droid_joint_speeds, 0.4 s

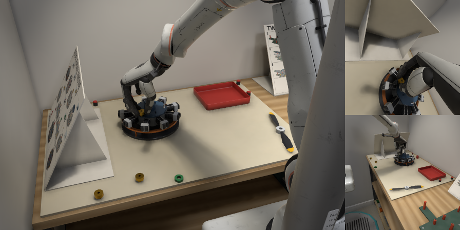R joints -13 21 106 33 28 -74, 656 215 99, 6 -6 -100, 70 71 0, 10, tips 11 51 175, 35 78 177, 9 86 178, -14 59 80, -31 59 72. Torso joints 508. Base. Camera -247 370 628, 82 -24 -52, -29 -96 -2

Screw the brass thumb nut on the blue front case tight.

[-0.15, -0.06, 0.09, -0.98, -0.34, 1.63, 1.00, 0.006, 0.002, -0.001, 0.000, 0.000, 0.000, -0.001, -0.003, -0.002, -0.002, 0.003, -0.002, 0.000, 0.000, 0.000, 0.000, 0.000, 0.000, -0.003]
